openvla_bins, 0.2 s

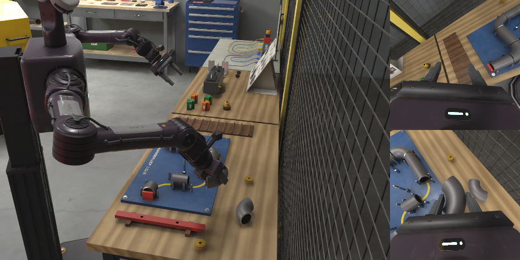R 74 155 1221, 40 50 77, 74 31 -59, 52. L -91 -251 1774, 73 67 14, -54 69 -47, 67. Base. Camera 818, 2 -89 -45

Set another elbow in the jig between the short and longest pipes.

113 111 160 127 144 136 97 128 128 128 128 128 128 155 128 128 128
